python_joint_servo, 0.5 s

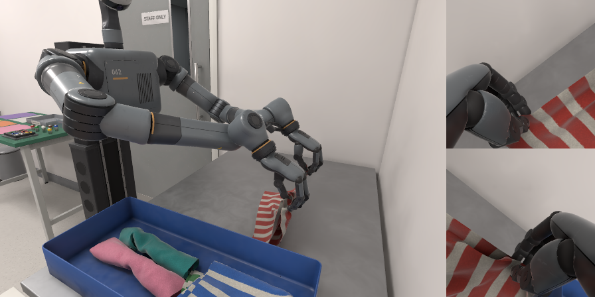R joints 67 37 -77 81 36 -57 73, 714 -54 927, 7 0 -100, 100 2 7, 0, tips 18 43 121, 25 60 124, 6 59 124, -13 55 121. L joints 41 32 -38 84 22 -66 44, 714 162 929, 7 -1 -100, -100 -1 -7, 0, tips 16 -44 121, 24 -57 124, 6 -56 123, -13 -52 121. Torso joints 689. Base. Camera 834 -623 1260, -46 83 -32, 87 49 0
right.servo_j([1.161, 0.648, -1.352, 1.416, 0.630, -1.003, 1.282])
right.gripper.move(0.000)
right.move_thumb(0.018, 0.043, 0.121)
right.move_index(0.025, 0.060, 0.124)
right.move_middle(0.006, 0.059, 0.124)
right.move_ring(-0.013, 0.055, 0.121)
left.servo_j([0.709, 0.557, -0.666, 1.461, 0.385, -1.153, 0.775])
left.gripper.move(0.000)
left.move_thumb(0.016, -0.044, 0.121)
left.move_index(0.024, -0.057, 0.124)
left.move_middle(0.006, -0.056, 0.123)
left.move_ring(-0.013, -0.052, 0.121)
torso.move(0.689)
base.move(0.000, 0.000, 0.000)

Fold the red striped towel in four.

right.servo_j([1.204, 0.717, -1.322, 1.525, 0.633, -1.061, 1.298])
right.move_thumb(0.020, 0.060, 0.113)
right.move_index(0.024, 0.047, 0.120)
right.move_middle(0.006, 0.052, 0.121)
left.servo_j([0.728, 0.592, -0.627, 1.557, 0.391, -1.220, 0.777])
left.move_thumb(0.019, -0.061, 0.113)
left.move_index(0.023, -0.044, 0.119)
left.move_middle(0.006, -0.052, 0.121)
left.move_ring(-0.013, -0.053, 0.121)
torso.move(0.688)
